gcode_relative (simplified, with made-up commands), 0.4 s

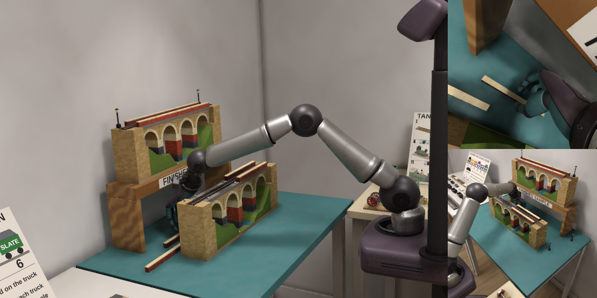R 706 194 31, -17 1 -99, 98 -6 -17, 25, tips 15 27 125, 24 67 125, 6 67 126, -10 40 66, -21 39 60. Camera -161 1477 643, 46 -86 -23, -88 -46 -6

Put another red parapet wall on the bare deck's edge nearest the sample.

G91 G1 X-0.2 Y0.7 Z-8.4 A0.0 B0.0 C0.0 S7.8
M100 (thumb) -0.1 8.8 0.0
M100 (index) 0.0 -9.1 0.0
M100 (middle) 0.0 -10.4 0.2
